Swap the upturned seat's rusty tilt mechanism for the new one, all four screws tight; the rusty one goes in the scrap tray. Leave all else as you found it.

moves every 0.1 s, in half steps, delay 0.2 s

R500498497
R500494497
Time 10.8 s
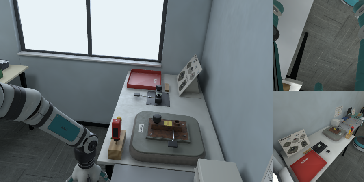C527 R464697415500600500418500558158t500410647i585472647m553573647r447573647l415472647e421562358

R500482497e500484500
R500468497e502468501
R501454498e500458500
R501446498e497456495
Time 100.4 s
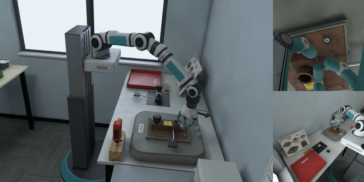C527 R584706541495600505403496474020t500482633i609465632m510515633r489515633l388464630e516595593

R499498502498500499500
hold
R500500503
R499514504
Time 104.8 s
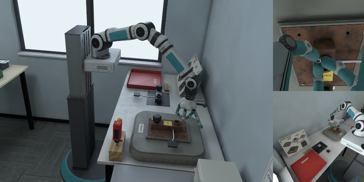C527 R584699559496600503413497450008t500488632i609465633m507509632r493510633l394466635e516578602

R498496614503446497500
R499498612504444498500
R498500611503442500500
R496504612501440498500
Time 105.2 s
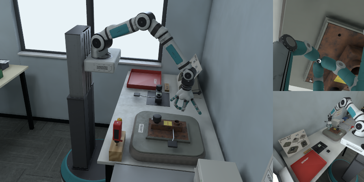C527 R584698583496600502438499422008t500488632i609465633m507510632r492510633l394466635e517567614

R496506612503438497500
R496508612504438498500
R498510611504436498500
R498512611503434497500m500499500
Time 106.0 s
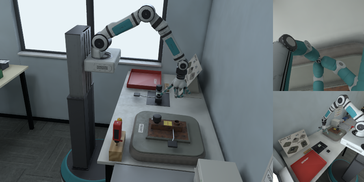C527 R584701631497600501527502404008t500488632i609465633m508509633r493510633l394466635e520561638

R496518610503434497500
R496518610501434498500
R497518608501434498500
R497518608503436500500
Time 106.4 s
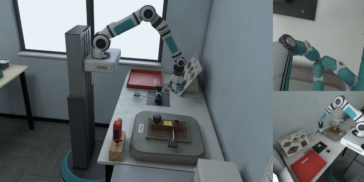C527 R584705655498600501570502428008t500488632i609465633m508509633r493510633l394466635e521562651

R497520608503438500500
R499520609503440497500
R497520608501442498500
R496520607501444498500
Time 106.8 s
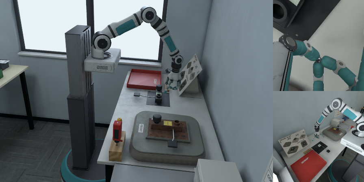C527 R583709679498600500595502469008t500488632i609465633m508509633r493510633l394466635e522567664

R497522608501444498500
R497524608501446498500m498499499r500499500
R497524608501450498500
R497524605501454498500
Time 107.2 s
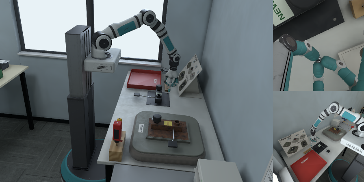C527 R583715703499600500599501511008t500488632i609465633m508509633r493510633l394466635e522575677

R497526605501458498500
R497528605501462498500
R497528602501464498500
R497526581503472500500
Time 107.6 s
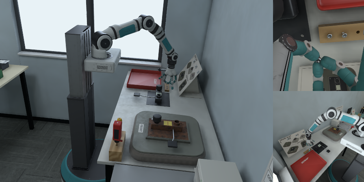C527 R583720726500600499589501545008t500488632i609465633m507509633r492510633l394466635e521586689

R496522557503482500500
R498512530501492498500
hold
hold
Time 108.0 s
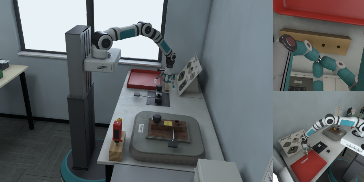C527 R583727744500600500578500563008t500488632i609465633m507509633r492510633l394466635e519599698

hold
R498512496
R498526496502498501500
R498530496
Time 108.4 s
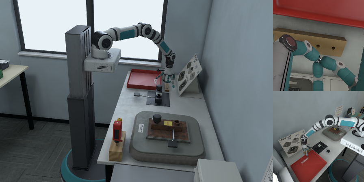C527 R583727746500600500577500563008t500488632i609465633m507509633r492510633l394466635e518600698

R500520497r502500499
R498514499
R498508499
R497506497
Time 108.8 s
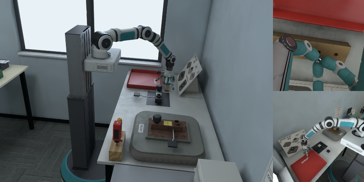C527 R583733745499600500577500564008t500488632i609465633m507509633r492510633l394466635e519605698

R496504499
hold
hold
hold
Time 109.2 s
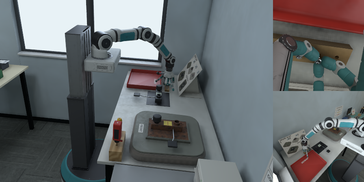C527 R583735745500600500577500564008t500488632i609465633m507509633r493510633l394466635e519607698

R498494496
R497490497
R497494497
R496500499m500499499r500499499
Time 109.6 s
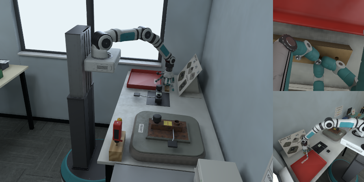C527 R583735745500600500577500564008t500488632i609465633m507509633r493510633l394466635e519607698

hold
hold
hold
R497500497
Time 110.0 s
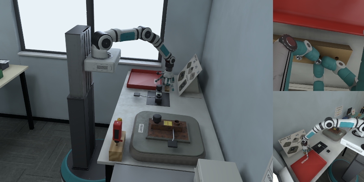C527 R583735745500600500577500564008t500488632i609465633m507509632r492510633l394466635e519607698

R497502497498502499500
R497504497
R497504500
Rt500502499r500499500
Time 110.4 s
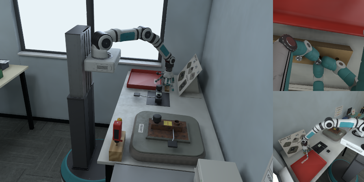C527 R582735745500600500577500564008t500488632i609465633m507509632r492510633l394466635e519607699

Rt500501500m499500500r501499500
R497498497
hold
Rr501499500
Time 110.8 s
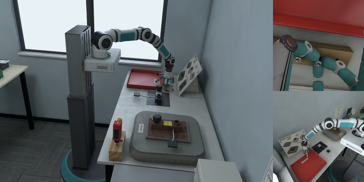C527 R582736745500600500577500563007t500489632i609465633m507509632r492509632l394466635e519608699

R498496499
hold
R496496499m499499500
R494496500
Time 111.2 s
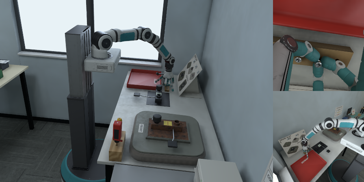C527 R582736745500600500577500563006t500489632i609465633m507509632r493509632l394466635e519608699

R494496500i504498496m499500500l493497494
Rt500504500m497497500r503497500
hold
Rt500502500m496496500r503498500
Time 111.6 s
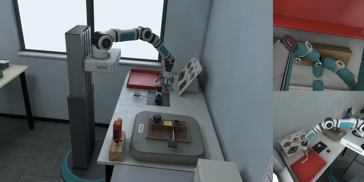C527 R582736746500600500577500563005t500489632i609465633m507508632r493508632l393465634e519607699

Rm497498500r502500499
R500498497t500501499i500500499m498499498r503499498l500501500
R503500497t500502498i499500501l501501501
R503500497r501498498l502501502
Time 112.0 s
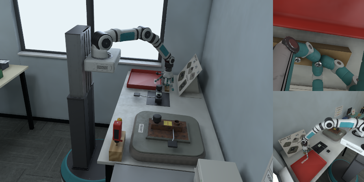C527 R582735746500600500577500563003t500491633i611464631m506507634r493507634l388463630e519607699

R500500497
Ri500501500
hold
hold
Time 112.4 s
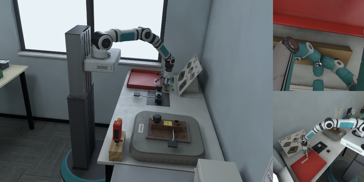C527 R582736746500600500577500563002t500491632i609464632m506506633r494507633l391465633e519608699

R498500496i498500501r500499500l501500500
R500500494i497500502
hold
R500500497
hold
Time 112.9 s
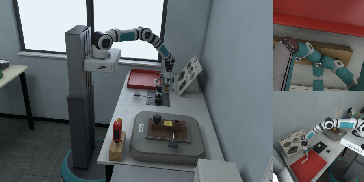C527 R583736745500600500577500563002t500491632i607465634m506506633r494507632l393465635e519608699

hold
Rt500501499m499500500l498499498
Rt500501500m500500501r501500500l499500500
Rt500499500m500501500r500501500
Rm501501500r499501500
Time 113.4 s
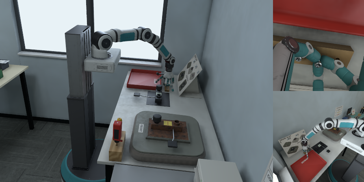C527 R583736745500600500577500563002t500491632i606465635m506506633r494507632l396466637e519608699

Rt500498500m501502500r499501500
Rt500498500m501502500r498502500
Rt500494500i501500500m504506500r496505500
Rt500490501i504499497m506509501r495506501l496498497
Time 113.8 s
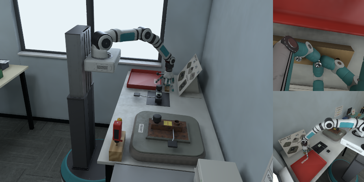C527 R583736745500600500577500563003t500490632i606465635m506506632r494508632l396466636e519608699

Rt500490501i505499496m506510501r497506501l494498495
Rt500492501i504499496m504508501l494498494
Ri503499497m502506501r499503501l495499496
Ri502499498r500501500l497499497
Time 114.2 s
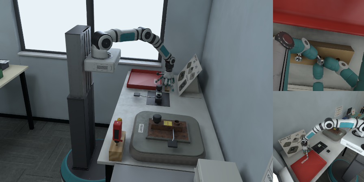C527 R583736745500600500577500563018t500482632i609464633m511513632r490513632l392465634e519608699

Rt500502500i499500501m499499500r500499500l501500500
Ri497501503m499498500l504501503
Ri496502504l504501504
Rt500501500m499498500l502501502
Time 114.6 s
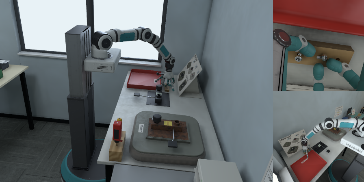C527 R583736745500600500577500563023t500479632i611464630m512517632r490514632l390464631e519608699

Ri499500501l503501503
R497496497l501500500
R497492497
R498484499
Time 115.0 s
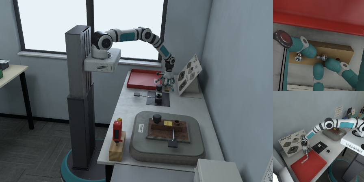C527 R583736745500600500577500563020t500481632i609465633m511515632r490513632l394466636e519608699

R498476499t500501500
R496466492t500501501i504499496m500500501r500501501l491497492
R493456481501502498500t500501500m500499500r501500500l492498493
R487448457501506498500i502500498l494498495
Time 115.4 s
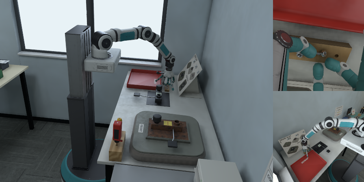C527 R583733745500600500577500563020t500481632i609464633m511515632r490513632l396466637e519605699

R478450427500510500500i504499496m500499500r500501500l496499496
R474456404500512503500i504499496r499501500
R472464397500514503500i504499496l496499496
R470470396500516500500i504499496l496499496
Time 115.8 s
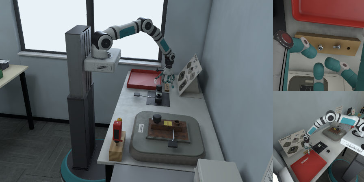C527 R580723734501600500580499559019t500482632i609465633m511514632r490514632l390464632e519590695

R469474395498516499500l496499496
R468478392499516502500
R468480392499518502500
R470482393499520502500
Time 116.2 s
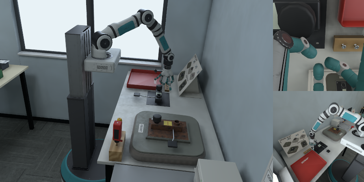C527 R574717711501600501587499550020t500482632i609465633m511514632r490515632l390465632e518574684

R470484393500520500500
R471486392500520500500
R470486390499520502500
R468486392497520500500
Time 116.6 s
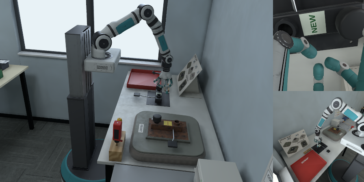C527 R568714689500600501593499537020t500482632i609465633m511514632r490515632l390465632e518564672

R468488392497520500500
R468488392500520500500
R468488392500518500500
R468490392499516502500
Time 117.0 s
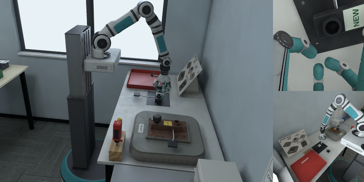C527 R561711665500600500597500522020t500482632i609465633m511514632r490515632l391465632e517558659

R470492393499516502500
R468492392498516499500
R470492390498514499500
R468492392499512502500
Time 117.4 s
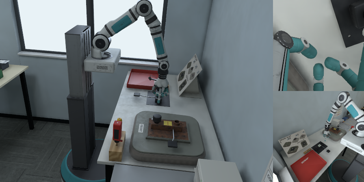C527 R555710643500600501600500510020t500482632i609465633m511514632r490515632l391465632e515554645

R468494392499510502500
R468494392
R470496390
R471496392
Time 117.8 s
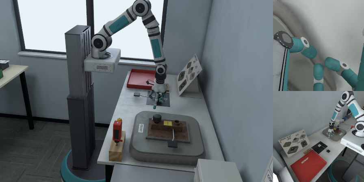C527 R549708619500600501600500502020t500482632i609465633m511514632r490515632l391465632e511552631

R470498393
R470498393
R470500393
R471504407
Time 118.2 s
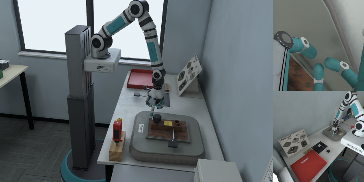C527 R543708596500600501600500502020t500482632i609465633m511514632r490515632l391465632e506552617

R479508429
R487506457497502500500
R494502482
hold
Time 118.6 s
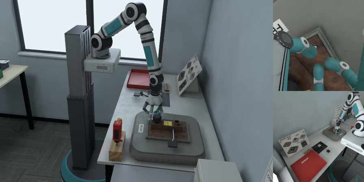C527 R538709578500600501600500502020t500482632i609465633m511514632r489515632l391465632e502555606

R499498502500500500500
hold
hold
hold
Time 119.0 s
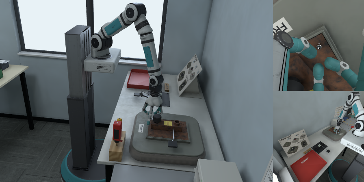C527 R538709577500600500600500501020t500482632i609465633m511514632r490515632l391465632e502555604

hold
R499498502
R499498504
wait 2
R499500502
hold
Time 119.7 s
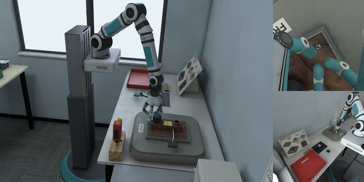C527 R538709577500600500600500501020t500482632i609465633m511514632r490515632l391465632e502555605

R499502502
R497518500
R496536499
R498540499
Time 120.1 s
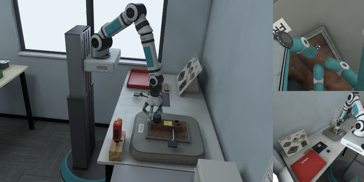C527 R538710578500600500600500501020t500482632i609465633m511514632r490515632l391465632e502556605

R497532500
R497522500
R497514500
R499506502
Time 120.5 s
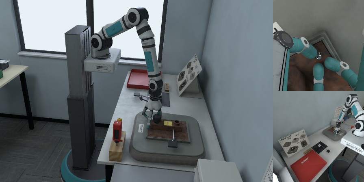C527 R538718577500600500600500501020t500482632i609465633m511514632r490515632l391465632e505561602

Rt500500501l495498495
Rr500500501l494498494
Rm500501501
Rm499500501r501499501l498499498
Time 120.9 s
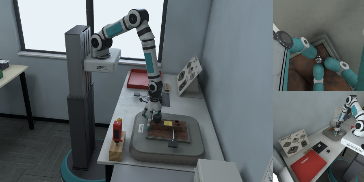C527 R538719577500600500600500501019t500482632i609465633m511514632r490514632l390465632e506563601

Rt500504501m497497501r503497501
Rr503496501
Rt500504500m497496500r503496500
Rt500505500m497496500r503496500
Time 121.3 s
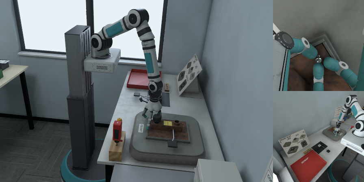C527 R538719577500600500600500501015t500484632i609465633m509512632r491512632l387463629e506563601

Rr503496500
Rt500499500m500501500r500501500
R496504502t500500499i502499498m500500499r500500499l502501502
Ri501499499l503501503
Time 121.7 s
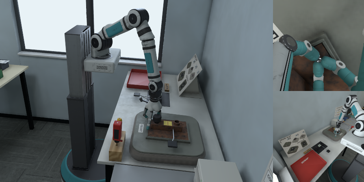C527 R538719577500600500600500501007t500488633i609465633m507509633r494509633l387463629e506563601

Ri500499500l503501503
hold
hold
R496500502
R496496502
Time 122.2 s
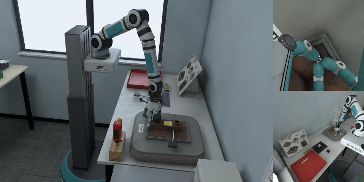C527 R538719577500600500600500501008t500488632i609464633m507510632r493509632l389464631e506563601

R497494500
R497492500i500501500l502500502
R497490500
R499488502
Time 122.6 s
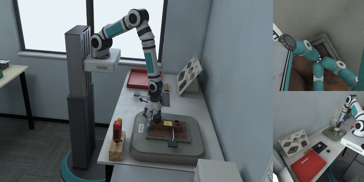C527 R538719577500600500600500501008t500487632i609464633m507510632r493509632l390464632e506562602

R499486502i498500501
R500482503i497501502
R501470511
R505460528
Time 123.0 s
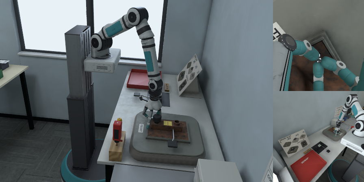C527 R538716577500600500600500501008t500487632i607465634m507510632r493509632l392464633e505561602

R513460559
R521468586
R525478603
R526486606
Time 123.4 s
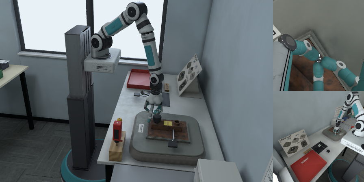C527 R540709586500600500600500501008t500487632i606466635m507510632r493509632l392464633e503555608

R526492606
R526496606
R526498606
R526500606501498498500
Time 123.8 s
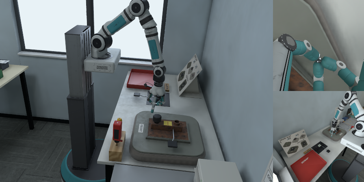C527 R546706609500600499600500501008t500487632i606466635m507510632r493509632l392464633e507551622

R526502606501494498500
R526502606503492500500
R528504606503490500500
R527506604501490498500
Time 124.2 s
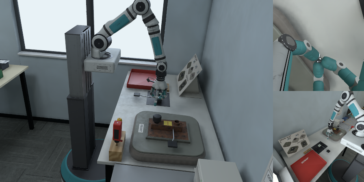C527 R552707632500600499600500504008t500487632i606466635m507510632r493509632l392464633e511550636

R526506606501488498500
R527506604503488500500
R525508603502486501500
R525508603501486498500
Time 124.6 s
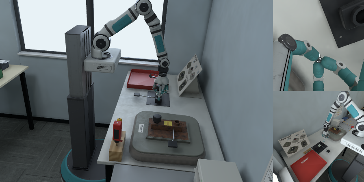C527 R558708655500600499599500512008t500487632i606466635m507510632r493509632l392464633e514553650

R527508604501486498500
R525510603503486500500
R525512603503486500500
R525512603501486498500
